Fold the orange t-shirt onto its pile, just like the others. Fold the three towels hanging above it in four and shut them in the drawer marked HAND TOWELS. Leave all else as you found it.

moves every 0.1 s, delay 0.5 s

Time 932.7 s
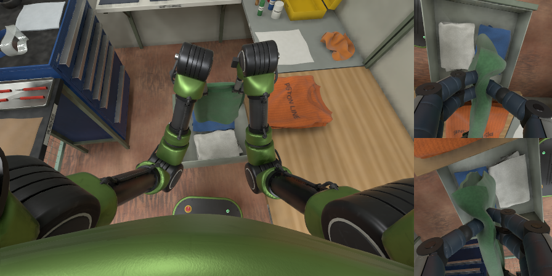C566 R530636356492599512489512401000t500493642i512511646m488509646e547647277 L497636354508599513485489598003t500509642i512490645m488489645e467647279 E503566

R499529499499500500500 L499529499
R499528500 L499528500
R499528503 L499528503
R499527509 L499527508
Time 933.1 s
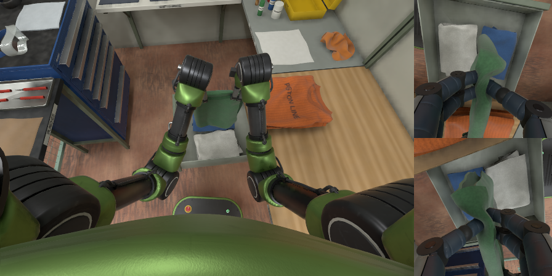C566 R530647356492599509490508401000t500493642i512511646m488509646e549650271 L496648354508599510484492598003t500509642i512490645m488489645e463650273 E503566

R499527517 L498527517
R498526524 L498526524
R498525528 L497525528
R498524528 L497524528
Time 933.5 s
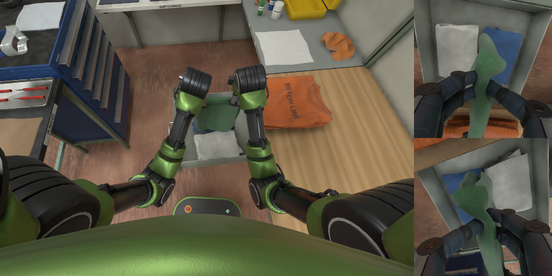C566 R529659357492599508490507401000t500493642i512511646m488509646e550652265 L496659354509599508485493599003t500509642i512490645m488489645e460652268 E503566

R498522528 L497523527
R497521527 L497521527
R497520527502500500500 L497520527
R497520527 L498519528
